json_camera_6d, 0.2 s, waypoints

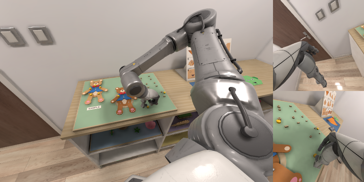R 70 81 590, 0 74 67, 88 -32 35, 7, tips 17 34 122, 18 68 123, 7 47 79, -11 44 70. L -595 39 200, 0 74 67, 58 55 -61, 104, tips 9 10 133, 25 -112 135, 6 -113 135, -11 -113 131. Base. Head -35 42. Camera 499, 0 -74 -67
{"right": {"position": [0.070, 0.081, 0.590], "rotation": [-0.476, -0.592, 0.651, 0.880, -0.317, 0.355], "gripper": 0.007, "thumb": [0.017, 0.034, 0.122], "index": [0.018, 0.068, 0.123], "middle": [0.007, 0.047, 0.079], "ring": [-0.011, 0.044, 0.070]}, "left": {"position": [-0.595, 0.039, 0.200], "rotation": [0.818, -0.386, 0.427, 0.575, 0.548, -0.607], "gripper": 0.104, "thumb": [0.009, 0.010, 0.133], "index": [0.025, -0.112, 0.135], "middle": [0.006, -0.113, 0.135], "ring": [-0.011, -0.113, 0.131]}, "base": [0.000, 0.000, 0.000], "head": [-0.612, 0.733]}

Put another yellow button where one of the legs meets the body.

{"right": {"position": [0.070, 0.089, 0.597], "rotation": [-0.473, -0.592, 0.652, 0.881, -0.315, 0.353], "gripper": 0.004, "thumb": [0.017, 0.035, 0.121], "index": [0.019, 0.066, 0.123], "middle": [0.007, 0.047, 0.078], "ring": [-0.011, 0.043, 0.070]}, "left": {"position": [-0.594, 0.039, 0.200], "rotation": [0.818, -0.385, 0.427, 0.575, 0.548, -0.607], "gripper": 0.104, "thumb": [0.009, 0.010, 0.133], "index": [0.025, -0.112, 0.135], "middle": [0.006, -0.113, 0.135], "ring": [-0.011, -0.113, 0.131]}, "base": [0.000, 0.000, 0.000], "head": [-0.611, 0.733]}
